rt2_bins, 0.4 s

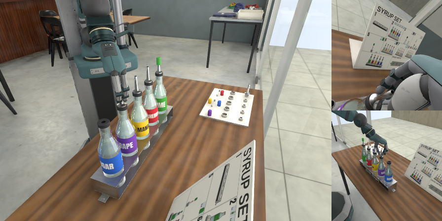R 660 -52 253, 0 0 -100, 99 -11 0, 10, tips 15 33 124, 24 57 126, 6 59 124. Base. Camera 1135 -167 506, -74 40 -54, 47 88 -1

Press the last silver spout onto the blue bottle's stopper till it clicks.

0 124 145 190 128 128 135 193 128 130 129 127 128 128 128 128 129 128 128 128
